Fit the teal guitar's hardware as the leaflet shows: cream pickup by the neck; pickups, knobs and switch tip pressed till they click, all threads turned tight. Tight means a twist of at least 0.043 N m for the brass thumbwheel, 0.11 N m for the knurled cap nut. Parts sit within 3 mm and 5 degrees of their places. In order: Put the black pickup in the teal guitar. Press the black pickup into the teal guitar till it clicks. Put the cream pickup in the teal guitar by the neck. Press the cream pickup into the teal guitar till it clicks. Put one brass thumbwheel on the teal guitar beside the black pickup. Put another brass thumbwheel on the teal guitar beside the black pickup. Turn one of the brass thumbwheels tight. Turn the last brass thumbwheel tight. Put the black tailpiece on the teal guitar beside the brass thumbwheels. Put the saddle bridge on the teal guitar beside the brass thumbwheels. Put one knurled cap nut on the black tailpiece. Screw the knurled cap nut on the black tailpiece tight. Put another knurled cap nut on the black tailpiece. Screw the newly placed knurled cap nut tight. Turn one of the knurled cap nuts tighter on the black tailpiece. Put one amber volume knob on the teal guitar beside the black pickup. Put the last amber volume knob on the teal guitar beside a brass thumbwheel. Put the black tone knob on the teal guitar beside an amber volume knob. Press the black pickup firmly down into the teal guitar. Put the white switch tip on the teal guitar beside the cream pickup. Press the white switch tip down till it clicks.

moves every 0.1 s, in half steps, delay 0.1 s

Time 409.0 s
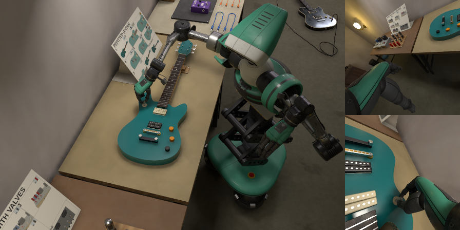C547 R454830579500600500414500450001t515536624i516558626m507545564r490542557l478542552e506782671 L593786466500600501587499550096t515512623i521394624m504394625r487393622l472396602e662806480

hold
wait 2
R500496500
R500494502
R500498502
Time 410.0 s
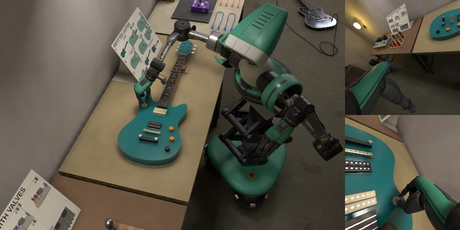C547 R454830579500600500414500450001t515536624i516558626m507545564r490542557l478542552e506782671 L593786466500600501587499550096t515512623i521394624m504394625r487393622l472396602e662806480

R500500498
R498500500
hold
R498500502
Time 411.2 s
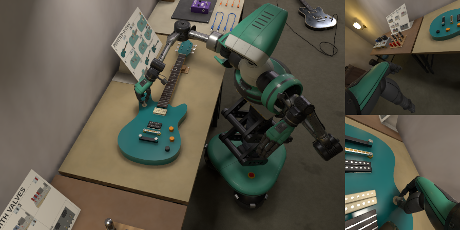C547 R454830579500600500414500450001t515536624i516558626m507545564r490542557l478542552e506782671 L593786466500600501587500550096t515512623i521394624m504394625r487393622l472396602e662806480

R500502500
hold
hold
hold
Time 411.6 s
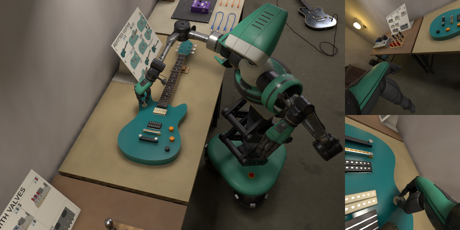C547 R454830579500600500414500450001t515536624i516558626m507545564r490542557l478542552e506782671 L594786466500600501587500550096t515512623i521394624m504394625r487393622l472396602e662806480

Rt502507498
hold
hold
R500502500t502512496i502487495m500499501r500500501
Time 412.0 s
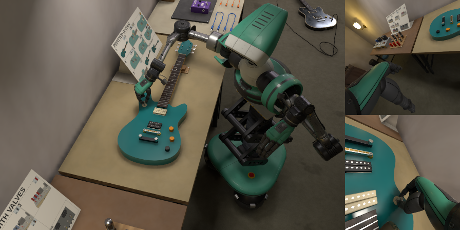C547 R454830579500600500414500450001t516536624i516558626m507545564r490542557l478542552e506782671 L594786466500600501587500550096t515512623i521394624m504394625r487393622l472396602e662806480

R500504500t503520493i504480492
R500506500t503522491i504478490m500500499r500501500
R500508500r500501499l500500499
R500508500t504518493i498481491r500501498
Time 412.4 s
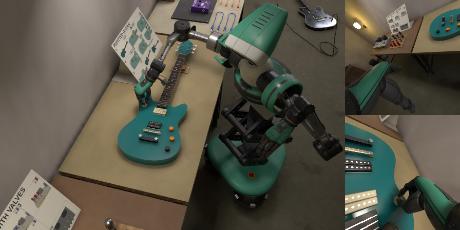C547 R454831579500600500414500450000t514538623i520555625m507545564r490542558l478542552e506783671 L594786466500600501587500550096t515512623i521394624m504394625r487393622l472396602e662806480

R500508502t507520492i501479490
R500510502m500500499
R498510502t508520492
R498512504t509520492i501482492
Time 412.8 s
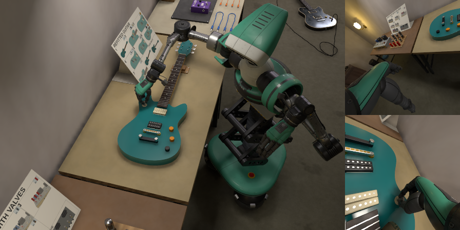C547 R455832579500600500414500449000t513538623i518554624m507545563r490543556l478542551e506783671 L594786466500600501587500550096t515512623i521394624m504394625r487393622l472396602e662806480

R500512504500500500500
hold
R498510502t501519492i499484492
R492504501
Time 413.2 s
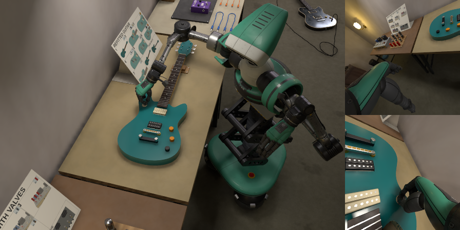C547 R456833579500600500414500449000t516542622i520547622m507545563r490543556l478542551e506783671 L594786466500600501587500550096t515512623i521394624m504394625r487393622l472396602e662806480

hold
R489504507t501494502i498506504m500499512r500497510l501497508
hold
Ri499505504
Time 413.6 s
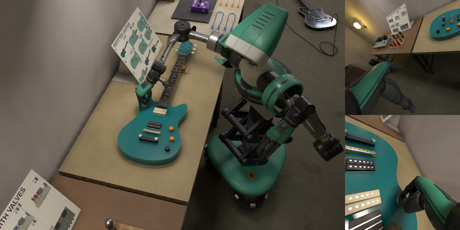C547 R456833578500600500414500449000t515539623i518545623m507543569r490540561l478539556e506783671 L594786466500600501587500550096t515512623i521394624m504394625r487393622l472396602e662806480

Rt502509498i500502500m500500501r500500501
Rt503520494i501494496m500500497r500501498l500501498
Rt504529490i503484492r500500497l501500497
Ri503485492m500500497r500500497l501501497
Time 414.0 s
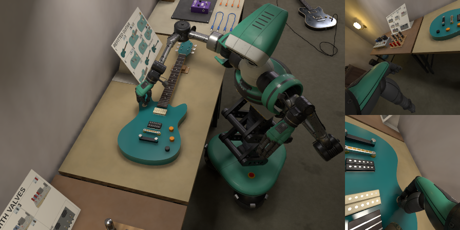C547 R455833578500600500414500449000t512537624i518544623m507544571r490540564l479539557e506783671 L594786466500600501587500550096t515512623i521394624m504394625r487393622l472396602e662806480

Rt506527490i503484492m500500497r500500497l501501498
Rt506526490i503486492m500500497r500500497l501501498
Rm500500497r500500497l500500498
Rt507526490m500500497l500500498
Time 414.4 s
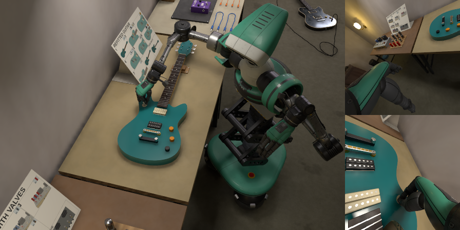C547 R456833579500600500414500449000t510540624i519541622m507544568r490540561l479540555e506783671 L594786466500600501587500550096t515512623i521394624m504394625r487393622l472396602e662806480

R498502500500500500500i503486492m500500497r500501497l500500498
Rm500500497l500501498
Rt509525490r500501498
Rm500501498r500501499l500501499
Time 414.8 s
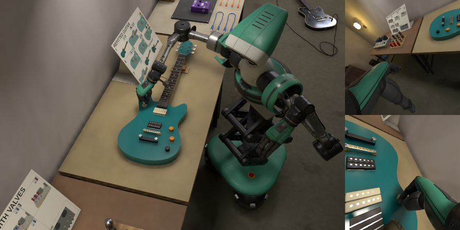C547 R456834579501600500414501449000t508543623i519538621m507544564r490541557l478541552e506783671 L594786466500600500587500550096t515512623i521394624m504394625r487393622l472396602e662806480

Rr500501499l500501499
Rm500501499r500501499
Rr500501499
Rt509524491r499501499
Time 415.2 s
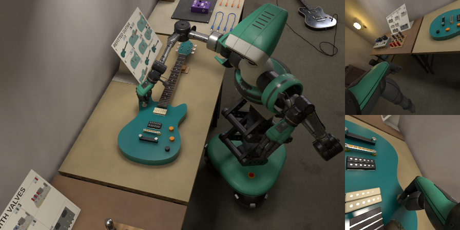C547 R456834579501600500414501449000t508543623i519538620m507545563r490542556l478542551e506783671 L594786466500600501587500550096t515512623i521394624m504394625r487393622l472396602e662806480

Ri503490494
Rt508524491
Rt508522492i504491495m500500499r500501499
Rt507514496i502499500m500501497r500501498l500501498
Rt506505499i501507503m500501498
Rm500500502r500500501l501499501
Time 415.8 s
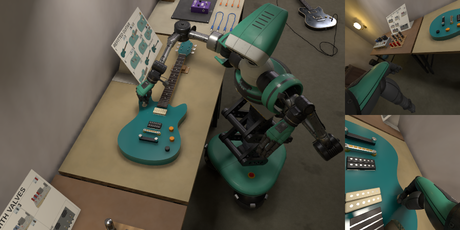C547 R456834579501600500414501449000t508543624i521539621m507546560r490543554l478543549e506783671 L594786466500600501587500550096t515512623i521394624m504394625r487393622l472396602e662806480

Rm500499505r500499504l501498503
Rt505508498i500502501m500498505r500499505l501498504
Rt506517494i501494496m500499504r500499503
Rt507525490i504487492m500500501r500500501
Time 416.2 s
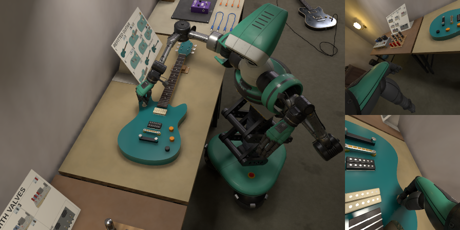C547 R456833579501600500414501449000t508541624i520540622m507544566r490542559l478541553e506783671 L594786466500600501587500550096t515512623i521394624m504394625r487393622l472396602e662806480

Rt507525490i504487492m500501498r500501498l500501499
Rt509523491i504490495
R496500496t508511496i501504502m500499501r500499501l500500501
R499500494498500502500t507493500i498524506m500500506r500498504l501499504
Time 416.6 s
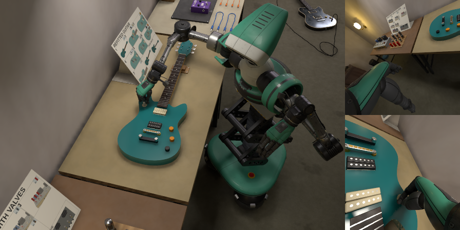C547 R456834579501600500414501449000t507544624i519536619m507545565r490543558l478541552e506783671 L594786466500600500587500550096t515512623i521394624m504394625r487393622l472396602e662806480

R499500492t506485501i497527506r500498507l501498506
R499498490t506481501i496528505m500500506
R501498492t504487501m500499505r500500504
R503498494t502495500i498506500r500500502l500500502
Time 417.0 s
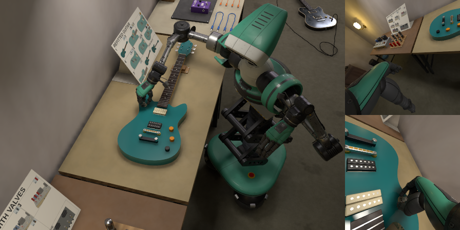C547 R456834577500600500414500449014t514526624i516566625m507544573r490540565l479539559e506784671 L593786466500600501587499550096t515512623i521394624m504394625r487393622l472396602e662806480

Rl500500501
hold
R498500500
hold
hold
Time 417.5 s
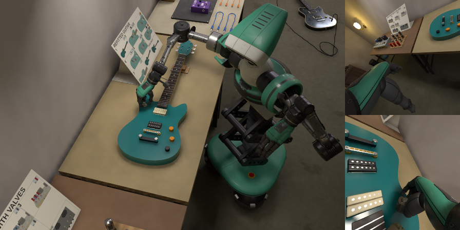C547 R456834577500600499414500449015t515526624i515567625m507543575r490540566l479539560e505784670 L593786466500600501587499550096t515512623i521394624m504394625r487393622l472396602e662806480

R500498500
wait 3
R500494500
R500488500
R500480500
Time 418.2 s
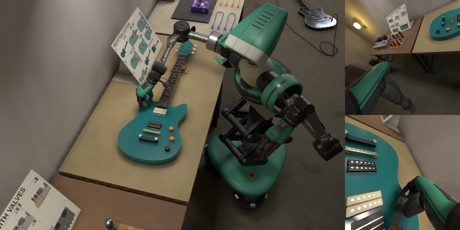C547 R456833577500600499414500449015t515526624i515567625m507543575r490540566l479539560e505783670 L593786466500600501587499550096t515512623i521394624m504394625r487393622l472396602e662806480

R502474500
R500470500
R498470502
R488478501
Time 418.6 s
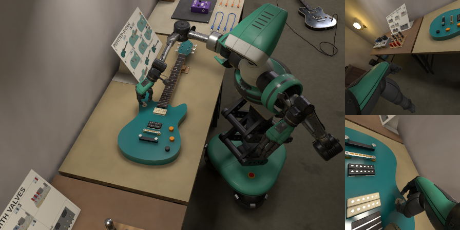C547 R456828577500600499414499449015t515526624i515567625m507543575r490540566l479539560e506782670 L593786466500600501587499550096t515512623i521394624m504394625r487393622l472396602e662806480

R478488500
R472496499
R474500500
R480502500
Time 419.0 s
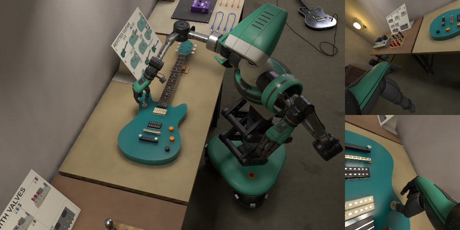C547 R452826577500600500414500449015t515526624i515567625m507543575r490540566l479539560e505782669 L593786466500600501587499550096t515512623i521394624m504394625r487393622l472396602e662806480

R488506499
R494506499
R500508500
R500506500
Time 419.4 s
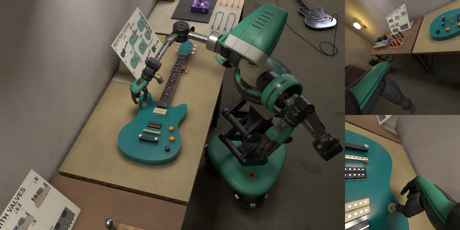C547 R449827577500600499414500449015t515526624i515567625m507543575r490540566l479539560e504782668 L593786466500600501587499550096t515512623i521394624m504394625r487393622l472396602e662806480

R500508502
R500510502
R500512502
R500514500
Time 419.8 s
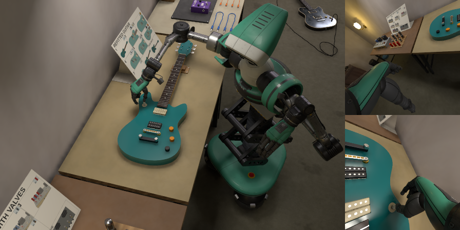C547 R450827577500600499414499449016t515525624i515567625m507543575r490540566l479539560e504783668 L594786466500600501587500550096t515512623i521394624m504394625r487393622l472396602e662806480

R500516500
R500520500t500502500
R498522502
R498524502
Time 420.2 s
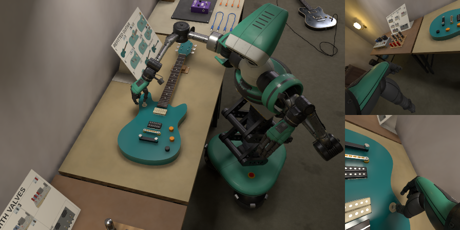C547 R450828576500600499414499449016t514525624i515567625m507543575r490540566l479539560e504783668 L594786466500600501587500550096t515512623i521394624m504394625r487393622l472396602e662806480

R498528502t501503500
R498530502
R496532502
R496534502t502503501
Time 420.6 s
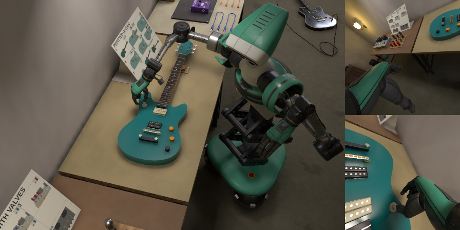C547 R450828576500600499414500449016t514525624i515567625m507543575r490540566l479539560e504783667 L594786466500600501587500550096t515512623i521394624m504394625r487393622l472396602e662806480

R496526502e500498500
hold
hold
hold
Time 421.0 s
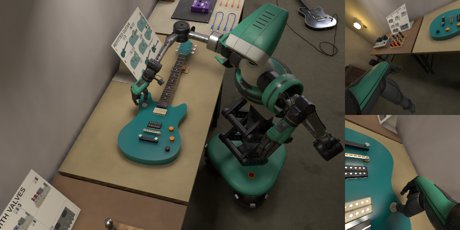C547 R450829576500600499414500449015t514526625i515567625m507543575r490540566l479539560e504782667 L594786466500600501587500550096t515512623i521394624m504394625r487393622l472396602e662806480

Rt503502500
R496530504
R496532504
R496534504
Rt503503500
hold
Rt504503500
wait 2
R496528502
R496522502
R496512502
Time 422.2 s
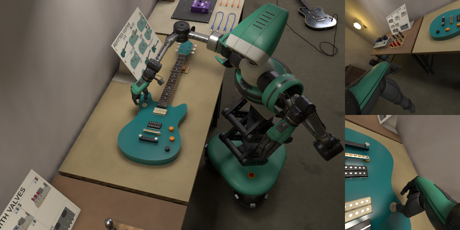C547 R450829577500600499414500449015t515526624i515567625m507543575r490540566l479539560e504782667 L594786466500600501587500550096t515512623i521394624m504394625r487393622l472396602e662806480

R496502502
R498490500t503502500
R500478500
R500472500t499500500
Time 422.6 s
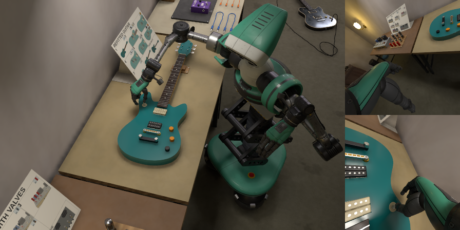C547 R449828577501600500414500449013t518527625i515567625m507543575r490540566l479539560e504782668 L593786466500600501587499550096t515512623i521394624m504394625r487393622l472396602e662806480

R502474500t498499500
R500482500t497498500
R500488500
R500494500
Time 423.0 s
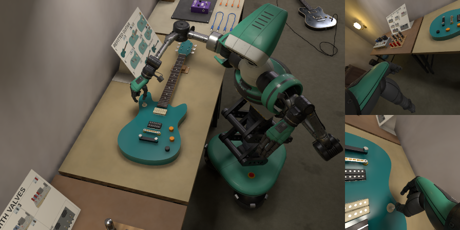C547 R450823577500600499414499449014t516526624i515567625m507543575r490540566l479539560e504781668 L594786466500600501587500550096t515512623i521394624m504394625r487393622l472396602e662806480

R500496500
hold
hold
hold
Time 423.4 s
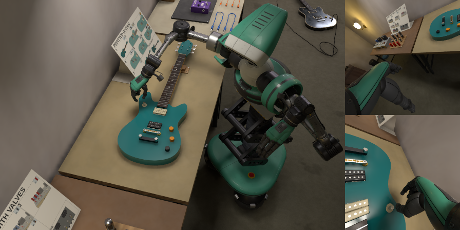C547 R449822577500600499414499449015t515526624i515567625m507543575r490540566l479539560e504781668 L593786466500600501587500550096t515512623i521394624m504394625r487393622l472396602e662806480

hold
hold
R502502500
hold
hold
R500500502
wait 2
R500480500t500495500i500506500
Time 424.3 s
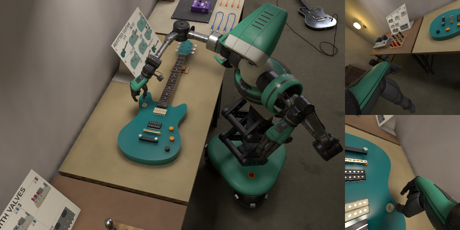C547 R450823577500600499414499449015t515526624i515567625m507543575r490540566l479539560e504781668 L593786466500600501587500550096t515512623i521394624m504394625r487393622l472396602e662806480

R502460500t500489500i500511500
R518434502t500485500i500516500
R540426506t500483500i500516500
R568428508e514474521
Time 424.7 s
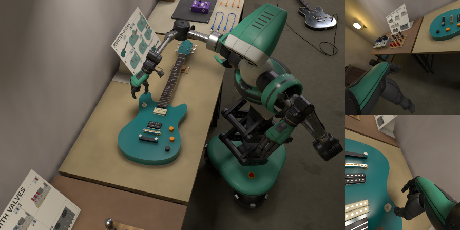C547 R452814577500600499414499449035t515513625i515581625m507543575r490540566l479539560e505779668 L593786466500600501587499550096t515512623i521394624m504394625r487393622l472396602e662806480

R587442512
R599452513
R599456513
R595460513500500498500
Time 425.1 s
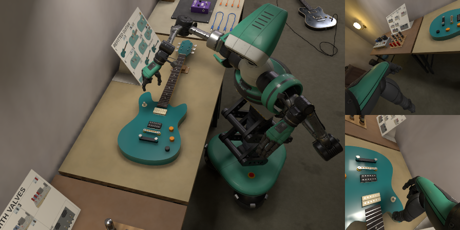C547 R472801580499600499414499449048t515504625i515589625m507543575r490540566l479539560e509775674 L594786466500600501587499550096t515512623i521394624m504394625r487393622l472396602e662806480

R589462512
R571472510
R552478507e508484505
R534486503
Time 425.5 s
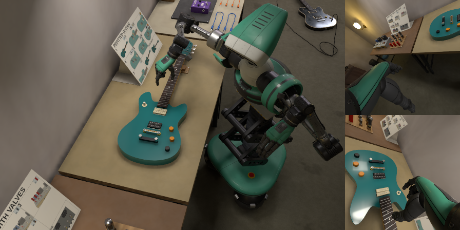C547 R486795582499600499414499449048t515504625i515589625m507543575r490540566l479539560e511773676 L594786466500600501587499550096t515512623i521394624m504394625r487393622l472396602e662806480

R524490502
hold
hold
R500500500
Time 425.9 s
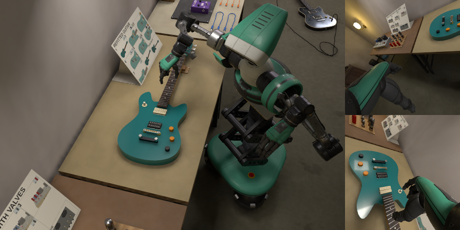C547 R489794582500600500414499449048t515504625i515589625m507543575r490540566l479539560e511772677 L593786466500600501587499550096t515512623i521394624m504394625r487393622l472396602e662806480

hold
hold
hold
hold
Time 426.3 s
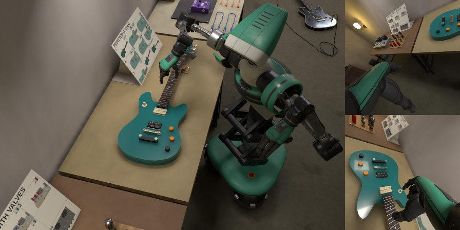C547 R489794582500600500414500449048t515504625i515589625m507543575r490540566l479539560e511771677 L593786466500600501587499550096t515512623i521394624m504394625r487393622l472396602e662806480

hold
hold
hold
hold
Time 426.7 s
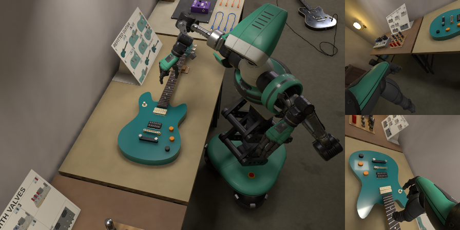C547 R489794582500600500414500449048t515504625i515589625m507543575r490540566l479539560e511771677 L593786466500600501587499550096t515512623i521394624m504394625r487393622l472396602e662806480

done
